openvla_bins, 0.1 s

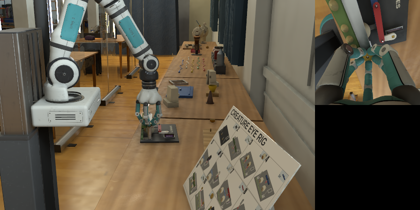R -34 73 1488, 0 96 27, 35 25 -90, 19, tips 0 -17 145, 15 -8 145, 12 13 145, -8 16 145, -17 -3 145. Base. Camera 551, 0 -96 -26

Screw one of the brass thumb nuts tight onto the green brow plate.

128 128 128 128 155 135 7 128 128 128 128 129 128 128 128 128 127 128 128 128 128 128 128 128 128
